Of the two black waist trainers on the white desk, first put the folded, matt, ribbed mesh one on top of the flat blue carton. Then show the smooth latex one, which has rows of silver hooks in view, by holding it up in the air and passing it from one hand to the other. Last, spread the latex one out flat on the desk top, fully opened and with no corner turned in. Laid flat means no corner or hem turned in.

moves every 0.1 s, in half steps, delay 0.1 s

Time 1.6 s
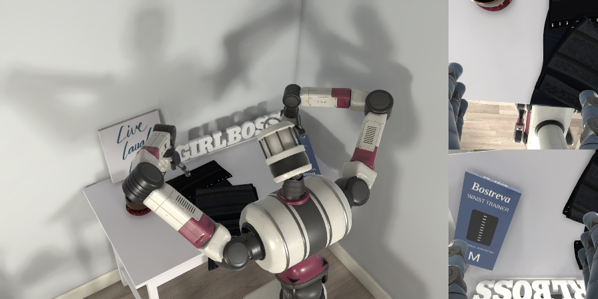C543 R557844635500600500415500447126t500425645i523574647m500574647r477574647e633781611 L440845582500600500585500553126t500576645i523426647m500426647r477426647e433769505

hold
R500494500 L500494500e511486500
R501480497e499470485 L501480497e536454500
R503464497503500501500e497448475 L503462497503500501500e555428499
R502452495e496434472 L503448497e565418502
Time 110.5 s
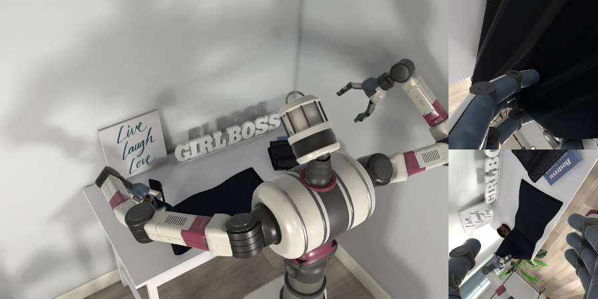C543 R611788623438576519561562451098t500441646i523557647m500557647r477557647e687791563 L430860560572569499561437548000t500505643i523507643m500490650r477512640e430804495

L474510482480506533500
L476510481480506533500
L478510480479506531500
L479512482479506531500
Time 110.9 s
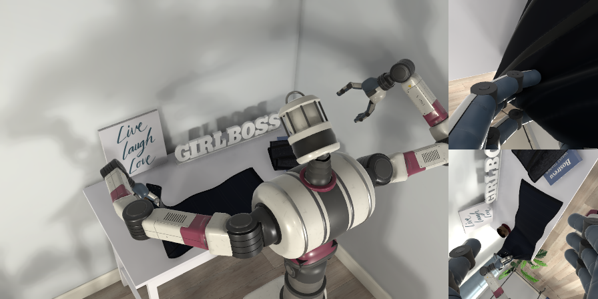C543 R611788623438576519561562451098t500441646i523557647m500557647r477557647e687791563 L425863555554583484575461553000t500505643i523509642m500490650r477512640e429800495

L479514484480506533500
L479516484480506533500
L475526477484504525500
L470536475490502514500
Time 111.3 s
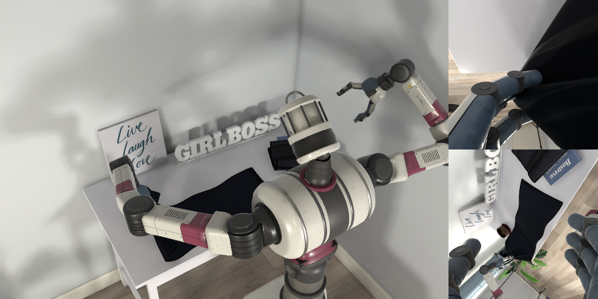C543 R611788623438576519561562451098t500441646i523557647m500557647r477557647e687791563 L420867551533589470584487553000t500504642i523510641m500490650r477512640e429797496

L467544474493502511500
L468548476493504511500
L472548480495502510500
L472548487500502511500
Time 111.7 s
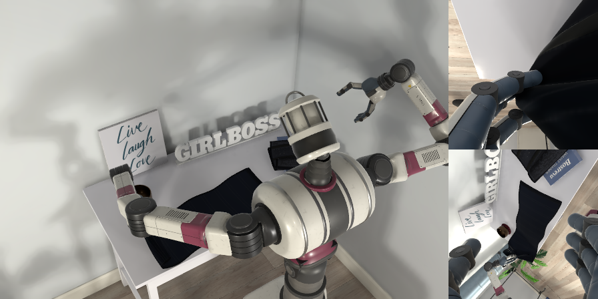C543 R611788623438576519561562451098t500441646i523557647m500557647r477557647e687791563 L413877545525590464585497553000t500504642i523510641m500489650r477512640e430800497

L471548491503502509500
L471546496506500506500
L472544499508500505500
L473546501508500505500
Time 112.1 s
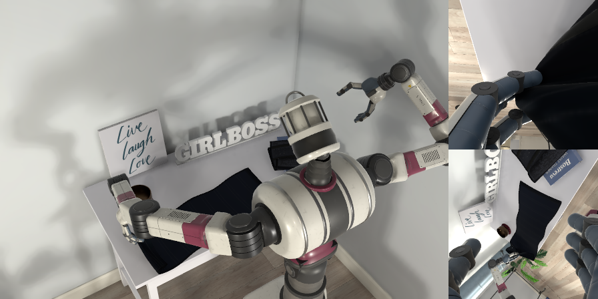C543 R611788623438576519561562451098t500441646i523557647m500557647r477557647e687791563 L407887544521592467585500552000t500504642i523510641m500489650r477512640e432804499

L471546502508500505500
L473542501506500506500
L483526500
L494510500503502503500
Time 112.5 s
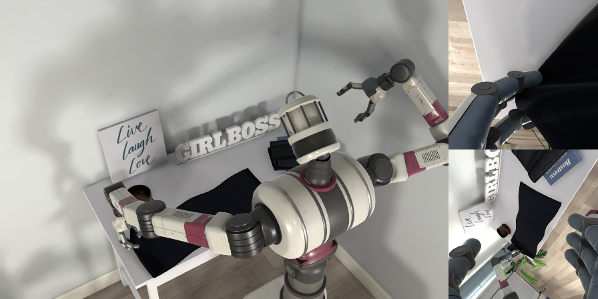C543 R611788623438577519561562451098t500441646i523557647m500557647r477557647e687791563 L401896544518594471585500553000t500504642i523510641m500489650r477512640e436809503

hold
hold
hold
Li500501499r500499500
Lt500492495i500493502m500515492r500491503
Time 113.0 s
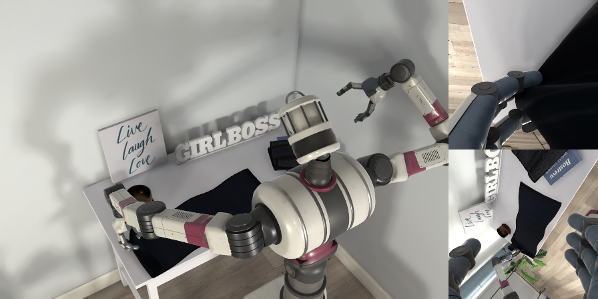C543 R611788623438576519561562451098t500441646i523557647m500557647r477557647e687791563 L401897544517595473585500552000t500504642i523510641m500489650r477512640e436810503

L499500496499500503500t500509501i500481505m500498496r500481505
L497502497499500504500t500520502i500469505m500490496r500469506
L496502495502500506500t500523503i500473504m500488496r500472504
L495504493503500508500t500521503i500481502m500486498r500476503
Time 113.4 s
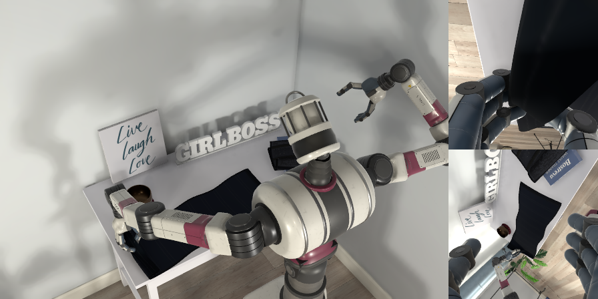C543 R611788623438576519561562451098t500441646i523557647m500557647r477557647e687791563 L400897544515595472585502552012t500514643i523490646m500484647r477493644e436809502

L493504492502500510500t500510501i500490500m500489498r500477501
L493504492502500510500t500503500i500495500r500480501
L493506492504500511500m500498500r500490501
L494506489504500511500m500502501r500503500e487502469
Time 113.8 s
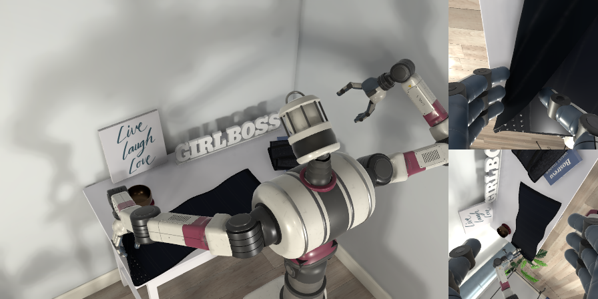C543 R611788623438576519561562451098t500441646i523557647m500557647r477557647e687791563 L399898542508596474585507552038t500527645i523476646m500472645r477468646e433808497

L495506491503502509500t500499500m500504501r500508500
L494504489503502508500r500508500
L488502483503500508500
L478500474503500508500
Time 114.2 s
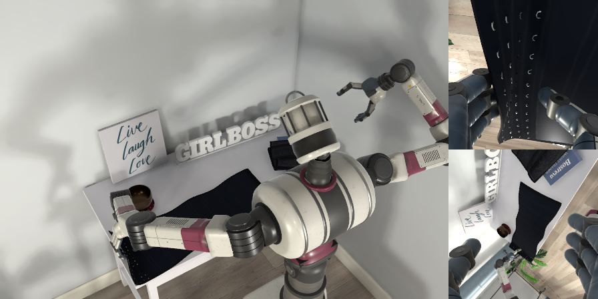C543 R611788623438576519561562451098t500441646i523557647m500557647r477557647e687791562 L397899540501597476585512551034t500526645i523475646m500475646r477474646e430808491

L474500469503500508500
L474500469503502508500
L474500469503502508500
L474500469503500508500
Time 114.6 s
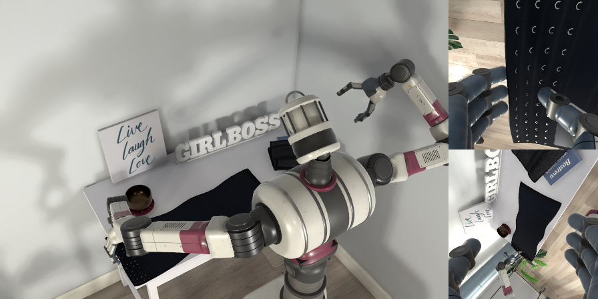C543 R611788623438576519561562451098t500441646i523557647m500557647r477557647e687791562 L392899534495597478584516551033t500526645i523475646m500475646r477475646e428806484

L473500467503500508500
L474496469503502508500
L478476474506502504500
L482452479509500501500
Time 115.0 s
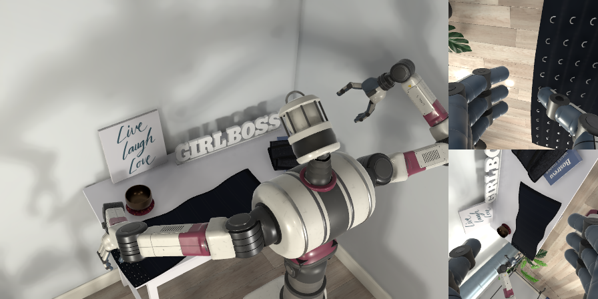C543 R611788623438576519561562451098t500441646i523557647m500557647r477557647e687791562 L386898527489597480584520551033t500526645i523475646m500475646r477475646e426804478

L486430486509500497500
L493416492512502493500
L494410496514502493500
L494408496512500493500
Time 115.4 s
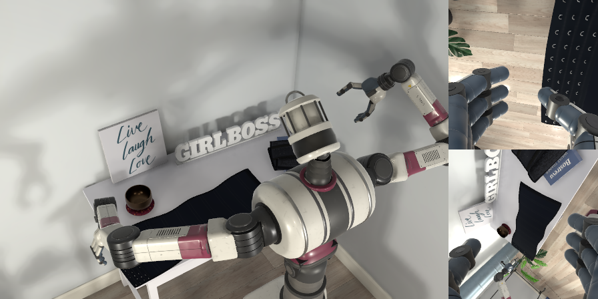C543 R611788623438576519561562451098t500441646i523557647m500557647r477557647e687791562 L384882524491599489585513552033t500526645i523475646m500475646r477475646e422796467

L494408496512500491500e496470459
L494416496512500491500e498478465
L497448497
L500482500
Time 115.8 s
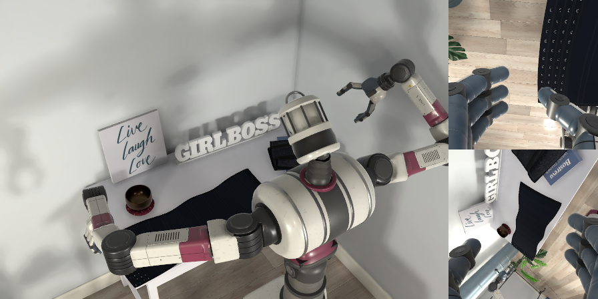C543 R611788623438576519561562451098t500441646i523557647m500557647r477557647e687791563 L383864524496600498585505552033t500526645i523475646m500475646r477475646e421790457

hold
hold
hold
hold
L523520517502500499500t500504500i500496500m500497500r500496500
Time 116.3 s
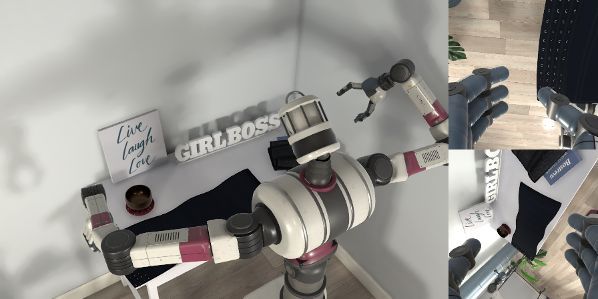C543 R611788623438576519561562451098t500441646i523557647m500557647r477557647e687791563 L383863524496600498585504552033t500526645i523475646m500475646r477475646e421789456

L544540533t500505500i500495500m500496500r500495500
L555548540501500497500t500507500i500493500m500493500r500493500
L556548542t500504500i500497500m500496500r500496500
L555548540t500507500i500493500m500493500r500493500
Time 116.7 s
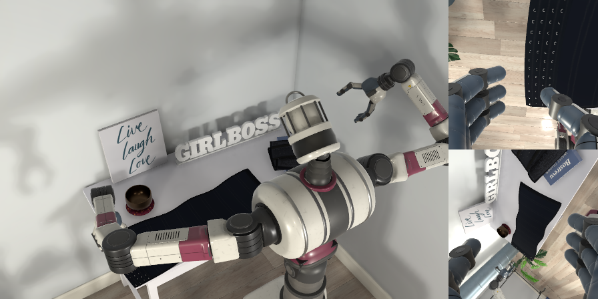C543 R611788623438576519561562451098t500441646i523557647m500557647r477557647e687791563 L389869528497600498585504552039t500529645i523472646m500473646r477472647e421791459

L555546540t500504500i500496500m500496500r500496500
L555548540501500497500t500508500i500492500m500492500r500492500
L555548540t500504500i500497500m500496500r500497500
L550548537t500509500i500492500m500492500r500492500e509530531
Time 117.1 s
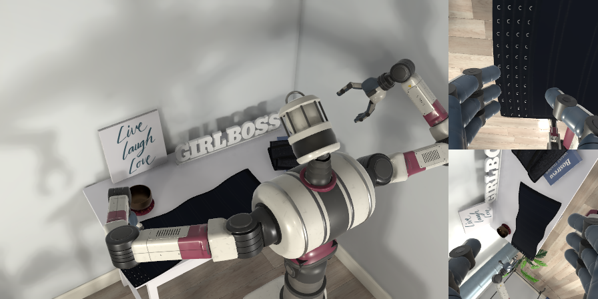C543 R611788623438576519561562451098t500441646i523557647m500557647r477557647e687791563 L402880538498600499585502552053t500536645i523465646m500465646r477465647e422795467

L546546534502500499500t500504500i500497500m500497500r500497500
L537544527t500507500i500493500m500494500r500493500
L526542518
L514542510502500499500m500496500
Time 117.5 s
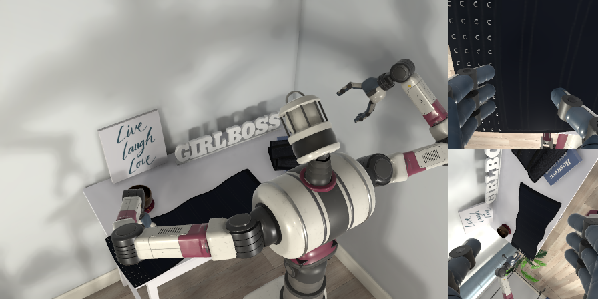C543 R611788623438577519561562451098t500441646i523557647m500557647r477557647e687791563 L411889545499600499585501553064t500541645i523460646m500460646r477460647e424801474

L508542505
L503542503
L503538501
L507522508
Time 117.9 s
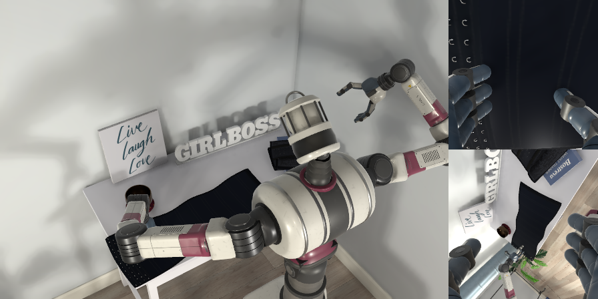C543 R611788623438576519561562451098t500441646i523557647m500557647r477557647e687791563 L414898547500600500585500553071t500545645i523456646m500456646r477456647e426805477

L516510515
L518510521r500501500
L520510520t500503500
L520510520i500502501m500502501r500503501
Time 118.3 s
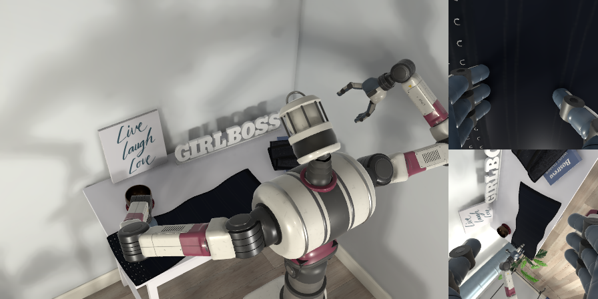C543 R611788623438576519561562451098t500441646i523557647m500557647r477557647e687791563 L416901549499600500585501553072t500544645i523454646m500454646r477454646e427807480

L520510520t500504501
L514510514t500505501i500503501
L508510505i500504500m500503500r500504500
Lt500505501m500503500r500504500
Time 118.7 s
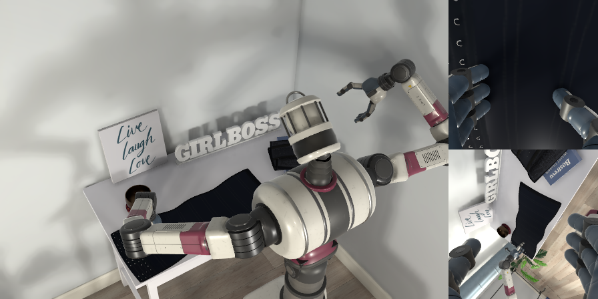C543 R611788623438576519561562451098t500441646i523557647m500557647r477557647e687791563 L419901553499600500585501553072t500544645i523454647m500454647r477454647e427807483

Lt500505500m500503500r500504500
L504510501t500505500i500503500m500503500r500504500
L508510504t500505500
L510510505t500505500i500503500r500504500
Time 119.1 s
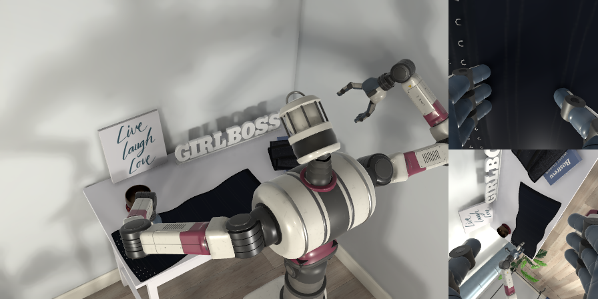C543 R611788623438576519561562451098t500441646i523557647m500557647r477557647e687791563 L419901553499600500585501553072t500545645i523456647m500456647r477455647e427807483

L511510507
L511508507
L508494504
L504476501t500508500i500499500m500498500r500499500
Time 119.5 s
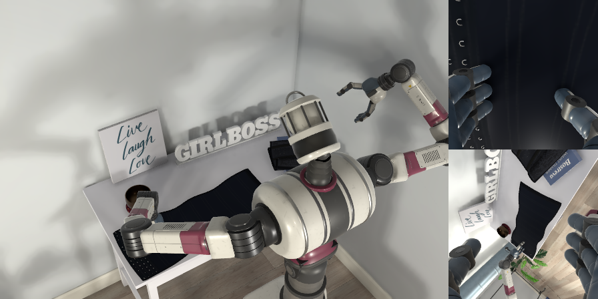C543 R611788623438576519561562451098t500441646i523557647m500557647r477557647e687791563 L421901554499600500585501553072t500546645i523457647m500457647r477457647e428807484

L497444499t500505500i500496500m500496500r500497500e489480483
L496418499t500502500i500494500m500495500r500494500
L496408499t500501500i500493500m500494500r500493500
L496408499
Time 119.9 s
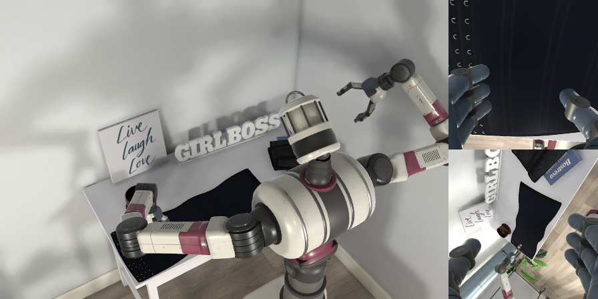C543 R611788623438576519561562451098t500441646i523557647m500557647r477557647e687791563 L421888554499600500585501553081t500552645i523453647m500453647r477454647e426803480

L495406498t500504500i500494500m500493500r500493500
L495406498t500502500i500497500m500497500r500497500
L495406498t500507500i500493500m500493500r500493500e492468490
L495408498t500503500i500498500m500498500r500498500
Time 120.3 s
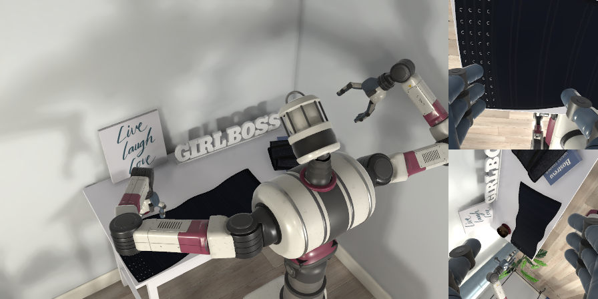C543 R611788623438576519561562451098t500441646i523557647m500557647r477557647e687791563 L420868554499600501585501553089t500554645i523448647m500448647r477448647e423793476

L496408499t500508500i500492500m500492500r500492500
L496414499
L496446499i500495500
L498482501
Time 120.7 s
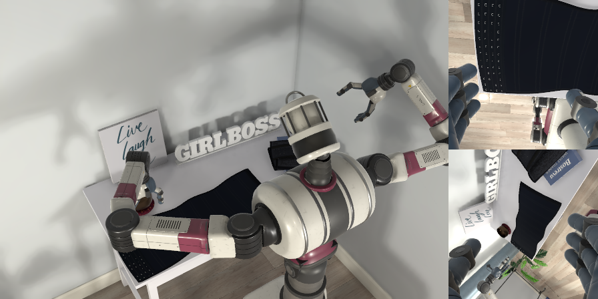C543 R611788623438576519561562451098t500441646i523557647m500557647r477557647e687791563 L419851553499600500585500553101t500560645i523441647m500441647r477441647e422786474

L500500500
R500500500
hold
L500500500
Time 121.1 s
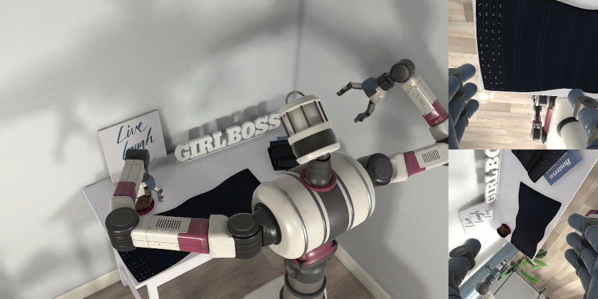C543 R611788623438576519561562451098t500441646i523557647m500557647r477557647e687791563 L419848553499600500585500552105t500562645i523439647m500439647r477439647e422785474

hold
hold
hold
hold
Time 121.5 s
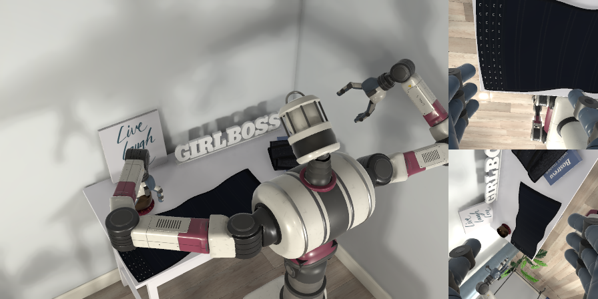C543 R611788623438576519561562451098t500441646i523557647m500557647r477557647e687791563 L419848553499600500585500552105t500562645i523439647m500439647r477439647e421785474

hold
hold
hold
hold
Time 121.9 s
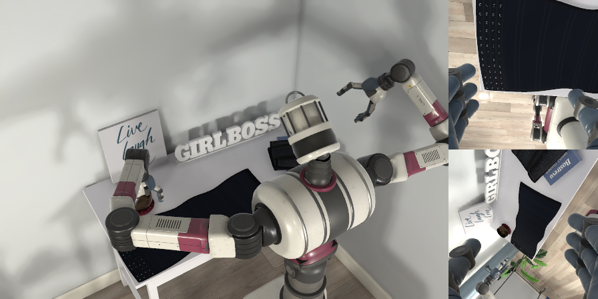C543 R611788623438576519561562451098t500441646i523557647m500557647r477557647e687791563 L419848553499600500585500552105t500562645i523439647m500439647r477439647e421785474

done
